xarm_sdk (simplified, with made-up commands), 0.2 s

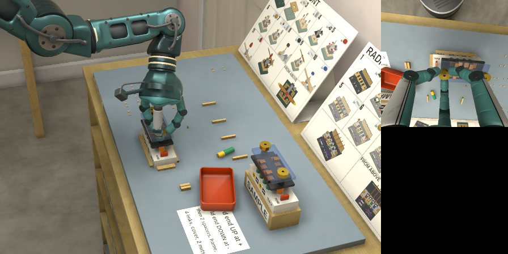R 506 -172 939, 0 0 -100, 78 63 0, 20, tips 0 -19 152, 16 9 152, -15 9 152. Base. Camera -176 -954 1737, 56 57 -61, 72 -69 2
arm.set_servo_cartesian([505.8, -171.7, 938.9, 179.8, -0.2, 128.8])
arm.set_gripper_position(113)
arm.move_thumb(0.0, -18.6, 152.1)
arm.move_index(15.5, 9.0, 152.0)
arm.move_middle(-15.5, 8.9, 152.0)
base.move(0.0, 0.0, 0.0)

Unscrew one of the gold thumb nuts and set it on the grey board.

arm.set_servo_cartesian([505.5, -170.8, 938.8, 179.8, -0.2, 155.8])
arm.set_gripper_position(14)
arm.move_thumb(0.0, -4.6, 145.1)
arm.move_index(-0.4, 0.0, 142.0)
arm.move_middle(0.5, -0.1, 142.0)
